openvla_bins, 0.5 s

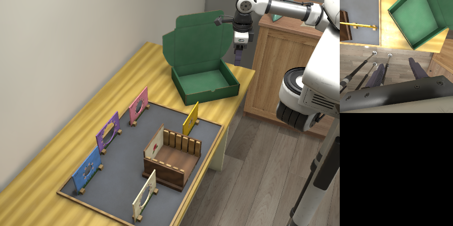R 252 -212 1345, 0 72 69, 12 -69 71, 66. Base. Camera 1052, 0 -72 -69

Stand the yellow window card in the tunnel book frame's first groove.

90 161 118 128 75 79 93 128 128 128
